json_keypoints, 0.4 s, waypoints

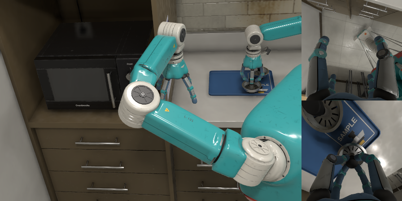R 412 -420 68, 0 -1 -100, -47 88 -1, 20, tips 0 -16 122, 17 0 122, 0 17 122, -17 0 122. L 403 109 305, 0 0 -100, 0 -100 0, 126, tips 0 73 123, 73 0 123, 0 -73 123, -73 0 123. Base. Camera -323 985 1073, 57 -59 -57, -76 -64 -9
{"right": {"points": [411.1, -418.2, 188.2, 420.9, -437.5, 68.5, 402.1, -402.3, 68.0], "thumb": [0.0, -16.2, 122.1], "index": [17.0, 0.0, 121.8], "middle": [0.0, 17.2, 121.7], "ring": [-16.5, 0.0, 122.0]}, "left": {"points": [402.7, 109.3, 424.7, 402.9, 36.2, 304.8, 402.9, 182.3, 304.7], "thumb": [0.0, 72.7, 123.1], "index": [72.8, 0.0, 123.1], "middle": [0.0, -72.8, 123.1], "ring": [-72.8, 0.0, 123.1]}, "base": [0.0, 0.0, 0.000]}

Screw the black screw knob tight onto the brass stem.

{"right": {"points": [411.1, -418.6, 169.9, 407.2, -431.9, 50.0, 414.1, -407.8, 49.8], "thumb": [0.0, 9.8, 103.0], "index": [-18.0, 0.0, 93.7], "middle": [0.0, -18.8, 93.6], "ring": [18.4, 0.0, 94.1]}, "left": {"points": [404.1, 108.3, 424.3, 404.1, 35.3, 304.3, 404.2, 181.4, 304.4]}}
